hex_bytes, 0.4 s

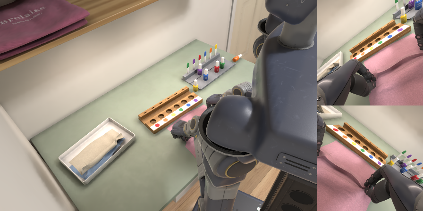R 187 879 808, -7 100 -3, -66 -2 75, 0, tips 16 34 123, 24 48 125, 6 43 123, -10 41 57, -21 41 51. L 43 880 676, 5 100 6, 67 2 -74, 0, tips 18 -35 124, 24 -47 125, 6 -43 123, -9 -41 57, -21 -41 52. Base. Camera 895, -6 70 71, 100 8 0

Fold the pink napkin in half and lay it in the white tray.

80E80471B7DB80C800FFF7FC80E8008008008008008008007FE80E7F380080080080B7FC7178107FC800FFF8047F17FC8008008008008008007F57E97EF7FA7EF7F8800800800
